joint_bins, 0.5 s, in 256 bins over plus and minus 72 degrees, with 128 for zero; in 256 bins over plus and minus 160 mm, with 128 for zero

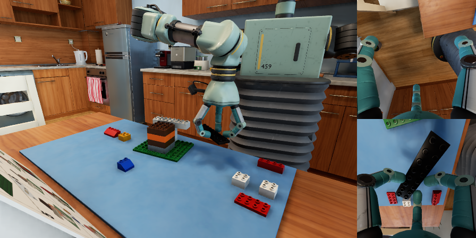R joints 99 38 -106 115 -116 94 98, 443 -164 844, 0 -2 -100, -65 76 -2, 33, tips 0 -30 133, 18 13 131, -18 13 131. L joints 112 50 -96 95 -118 124 -87, 496 301 1010, 0 0 -100, 0 -100 0, 142, tips 0 82 147, 71 -41 147, -71 -41 147. Torso joints 274. Base. Camera 945 -98 1050, -90 -32 -31, -34 94 0

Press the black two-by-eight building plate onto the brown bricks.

137 152 125 132 129 136 139 33 128 128 128 128 128 128 128 128 128 128 128 128 128 128 128 128 255 128 128 128 128 128 128 128 128 128 129 128 128 128
